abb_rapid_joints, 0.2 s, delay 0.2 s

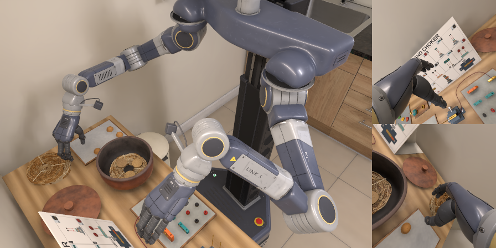R joints 55 57 -73 81 64 -63 -15, 571 -242 896, -1 0 -100, 84 54 -1, 65, tips 15 8 124, 24 89 126, 6 87 125, -10 41 66, -21 39 59. L joints 55 70 -56 110 54 -99 35, 492 251 1075, 0 0 -100, -100 0 0, 96, tips 15 12 123, 21 -106 124, 4 -106 125, -13 -107 122, -28 -104 102. Torso joints 592. Base. Camera 635 554 1713, -40 -58 -71, -81 58 -1
T_ROB_R: MoveAbsJ [54.8,57.4,-73.3,81.2,64.1,-63.3,-15.2], vmax, fine, tool0;
T_ROB_R: g_MoveTo 64.6;
T_ROB_R: Set_thumb [14.9,8.4,124.5];
T_ROB_R: Set_index [23.9,88.7,125.9];
T_ROB_R: Set_middle [6.1,87.3,125.5];
T_ROB_R: Set_ring [-9.7,40.6,65.7];
T_ROB_R: Set_little [-20.8,38.9,59.1];
T_ROB_L: MoveAbsJ [55.4,69.8,-56.4,110.5,54.0,-98.6,34.9], vmax, fine, tool0;
T_ROB_L: g_MoveTo 96.0;
T_ROB_L: Set_thumb [15.1,12.0,123.1];
T_ROB_L: Set_index [21.1,-105.7,124.2];
T_ROB_L: Set_middle [4.0,-106.2,125.3];
T_ROB_L: Set_ring [-12.5,-106.9,121.5];
T_ROB_L: Set_little [-28.1,-104.4,102.2];
Set_torso [592.2];
Set_base [0.0,0.0,0.0];

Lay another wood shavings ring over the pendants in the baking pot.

T_ROB_R: MoveAbsJ [48.1,60.3,-69.9,63.6,62.8,-56.5,-13.4], vmax, fine, tool0;
T_ROB_R: g_MoveTo 61.7;
T_ROB_R: Set_thumb [14.9,10.2,124.4];
T_ROB_R: Set_index [23.8,85.9,125.9];
T_ROB_R: Set_middle [6.1,85.4,125.5];
T_ROB_R: Set_ring [-9.8,40.9,65.8];
T_ROB_R: Set_little [-20.6,38.9,58.9];
T_ROB_L: MoveAbsJ [55.4,69.8,-56.3,110.5,54.0,-98.6,34.9], vmax, fine, tool0;
